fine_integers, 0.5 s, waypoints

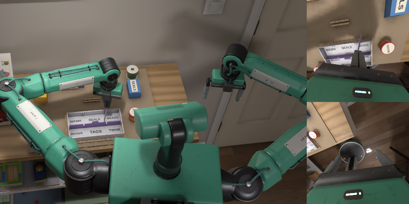R 452 -217 304, 0 0 -100, 0 -100 0, 110. L 528 207 104, 0 1 -100, -10 -99 -1, 2. Base. Camera -623 136 1570, 63 -6 -78, 3 -99 10
45160,-21693,30382,-31415,3,45,11000,52810,20689,10450,-31310,1619,44,184,0,0,0

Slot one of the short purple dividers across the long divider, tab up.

45164,-21697,30380,-31420,2,21,11000,48516,20486,9700,-31194,-3087,13,14,2,-7,-5
